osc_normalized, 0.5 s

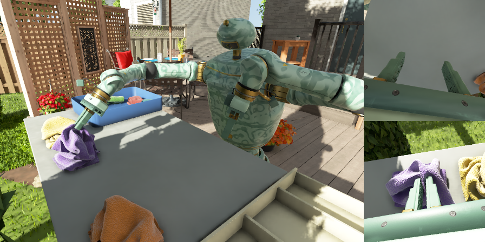R 832 -164 912, 72 5 -69, 8 -100 2, 9. L 477 238 945, 14 -26 -95, 88 48 0, 70. Base. Camera 975 620 1232, -58 -72 -39, -78 62 1

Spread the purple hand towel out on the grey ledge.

[-0.108, 0.038, 0.289, 0.009, -0.082, 0.022, 0.87, 0.065, -0.035, 0.021, -0.202, 0.212, 0.444, -0.28, 0.000, 0.000, 0.000]
